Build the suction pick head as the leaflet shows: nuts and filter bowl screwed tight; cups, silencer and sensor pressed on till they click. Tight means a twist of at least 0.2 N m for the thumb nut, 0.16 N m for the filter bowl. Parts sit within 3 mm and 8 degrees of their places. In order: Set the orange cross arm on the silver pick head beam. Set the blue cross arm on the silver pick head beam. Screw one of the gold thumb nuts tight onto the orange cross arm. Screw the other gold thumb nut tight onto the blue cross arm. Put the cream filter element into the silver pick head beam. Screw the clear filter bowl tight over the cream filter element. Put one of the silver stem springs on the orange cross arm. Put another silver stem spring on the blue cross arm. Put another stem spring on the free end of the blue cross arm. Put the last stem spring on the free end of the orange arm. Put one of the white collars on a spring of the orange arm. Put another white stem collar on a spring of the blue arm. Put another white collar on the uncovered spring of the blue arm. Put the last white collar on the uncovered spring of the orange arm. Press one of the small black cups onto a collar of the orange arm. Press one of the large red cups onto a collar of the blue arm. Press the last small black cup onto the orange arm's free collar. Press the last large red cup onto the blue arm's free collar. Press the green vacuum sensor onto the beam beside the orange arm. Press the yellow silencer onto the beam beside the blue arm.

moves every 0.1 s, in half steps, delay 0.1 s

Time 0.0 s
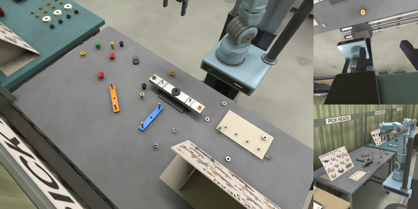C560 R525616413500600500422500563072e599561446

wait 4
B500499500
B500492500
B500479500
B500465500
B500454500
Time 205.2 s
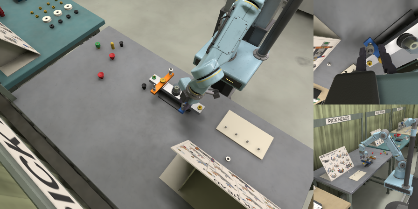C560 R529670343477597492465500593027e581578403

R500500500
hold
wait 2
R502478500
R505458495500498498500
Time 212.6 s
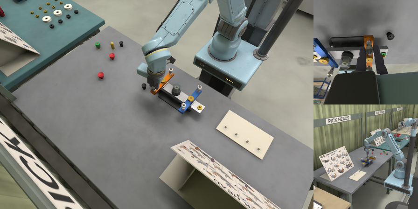C560 R501671368500600500413500549016e554580415

R502500500500500500511
R504500497
hold
hold
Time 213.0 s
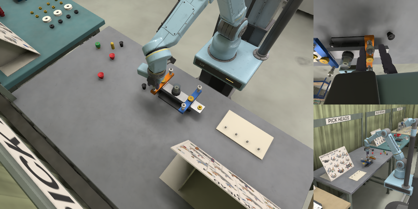C560 R502671367500600500413500549027e554580415

hold
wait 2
R500480500
R498460502
R491448511
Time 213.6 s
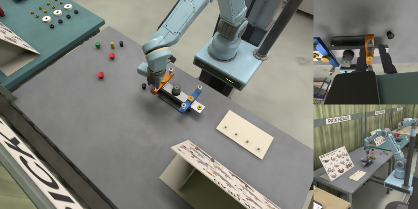C560 R502666368500600500413500549027e555579416

R481450523500500500507
R471478538
R464514547
R463554543
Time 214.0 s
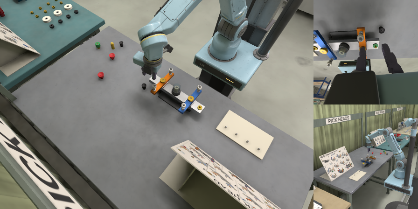C560 R496662375500600500413500549034e554578421

R469578538
R478588529
R483586522
R490568513
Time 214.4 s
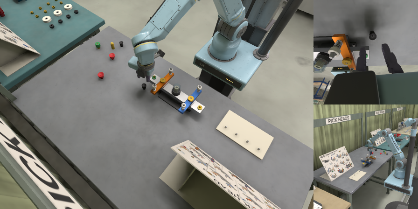C560 R490680382500600500413500549034e546583419

R497548504
R500522500
R500508500
hold
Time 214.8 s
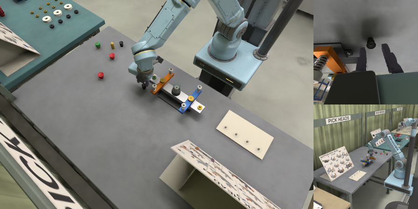C560 R489686382500600500413500549034e543585417

hold
R502516500
R502532500
R500534500
R498524502
